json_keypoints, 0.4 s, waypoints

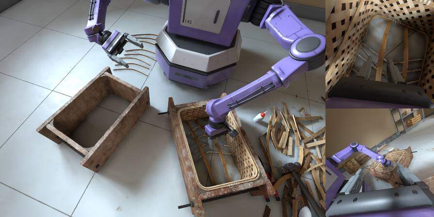R 431 -213 347, 25 97 -7, 91 -26 -32, 94. L 563 247 55, 36 32 -88, 66 -75 0, 42. Camera 885 71 792, -49 -16 -86, -34 94 2
{"right": {"points": [401.5, -329.3, 355.2, 379.2, -198.7, 365.1, 483.2, -228.0, 328.5]}, "left": {"points": [519.8, 208.2, 160.0, 583.5, 223.4, 54.8, 542.7, 270.0, 55.0]}}

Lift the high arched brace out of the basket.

{"right": {"points": [401.6, -329.1, 355.2, 379.3, -198.5, 365.1, 483.3, -227.7, 328.6]}, "left": {"points": [519.8, 208.4, 160.4, 569.7, 239.4, 55.3, 556.5, 254.4, 55.3]}}
